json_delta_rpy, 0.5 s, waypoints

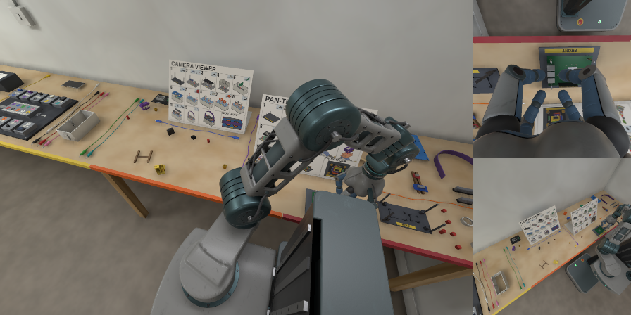R -317 -341 90, 2 -1 -100, 70 -71 2, 43, tips 0 -31 158, 31 0 158, 0 31 157, -31 0 157. Base. Head -74 50. Camera -41 89 720, 17 -61 -77, -96 -27 0

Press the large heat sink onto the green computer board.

{"arm": {"position": {"x": 79.0, "y": -25.8, "z": 62.2}, "rotation": {"roll": 0.2, "pitch": -0.1, "yaw": -11.0}, "grip": 0.17, "thumb": {"thumb_x": 0.0, "thumb_y": 6.1, "thumb_z": 0.0}, "index": {"index_x": -5.5, "index_y": 0.0, "index_z": 0.0}, "middle": {"middle_x": 0.0, "middle_y": -6.1, "middle_z": 0.0}, "ring": {"ring_x": 6.5, "ring_y": 0.0, "ring_z": 0.0}}, "base": {"forward": -0.1, "left": 0.0, "turn_left": 0.0}}
